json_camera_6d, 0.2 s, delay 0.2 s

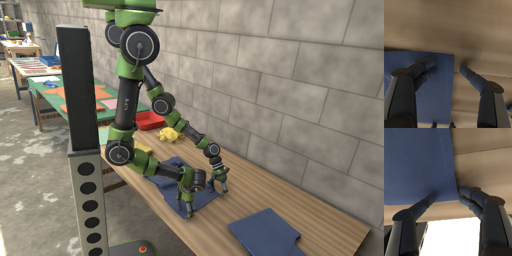R -37 398 1171, -7 92 39, 63 35 -70, 44, tips 0 -31 146, 12 30 146, -12 30 147. L 134 346 1327, -7 91 40, 67 34 -66, 44, tips 0 31 145, 12 -30 147, -12 -30 147. Base. Camera 850, 7 -92 -39
{"right": {"position": [-0.037, 0.398, 1.171], "rotation": [0.777, -0.199, 0.597, 0.626, 0.347, -0.698], "gripper": 0.044, "thumb": [0.000, -0.031, 0.146], "index": [0.012, 0.030, 0.146], "middle": [-0.012, 0.030, 0.147]}, "left": {"position": [0.134, 0.346, 1.327], "rotation": [0.736, -0.221, 0.640, 0.673, 0.339, -0.657], "gripper": 0.044, "thumb": [0.000, 0.031, 0.145], "index": [0.012, -0.030, 0.147], "middle": [-0.012, -0.030, 0.147]}, "base": [0.000, 0.000, 0.000]}

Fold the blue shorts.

{"right": {"position": [-0.037, 0.403, 1.173], "rotation": [0.777, -0.198, 0.598, 0.626, 0.347, -0.698], "gripper": 0.039, "thumb": [0.000, -0.026, 0.144], "index": [0.012, 0.026, 0.146], "middle": [-0.012, 0.026, 0.146]}, "left": {"position": [0.134, 0.352, 1.330], "rotation": [0.736, -0.221, 0.640, 0.673, 0.339, -0.657], "gripper": 0.038, "thumb": [0.000, 0.025, 0.144], "index": [0.012, -0.025, 0.146], "middle": [-0.012, -0.025, 0.146]}, "base": [0.000, 0.000, 0.000]}
